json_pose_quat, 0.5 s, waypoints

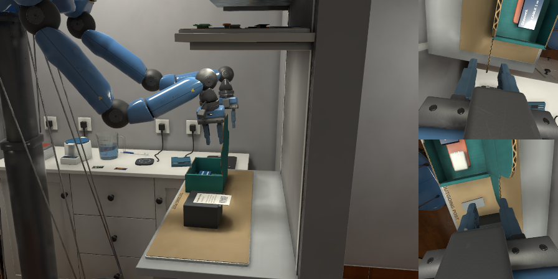R 612 -124 234, 14 13 -98, 98 -19 11, 36. L 693 165 224, 5 -21 -98, -98 20 -9, 36. Base. Camera 522 -1387 562, 5 97 -25, 100 -6 0
{"right": {"position": [0.612, -0.124, 0.234], "rotation": [0.006, -0.766, -0.636, -0.094], "gripper": 0.036}, "left": {"position": [0.693, 0.165, 0.224], "rotation": [0.047, 0.627, -0.772, 0.096], "gripper": 0.036}, "base": [0.000, 0.000, 0.000]}

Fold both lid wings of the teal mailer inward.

{"right": {"position": [0.634, -0.137, 0.225], "rotation": [0.026, -0.764, -0.637, -0.103]}, "left": {"position": [0.693, 0.166, 0.224], "rotation": [0.047, 0.629, -0.770, 0.096]}}
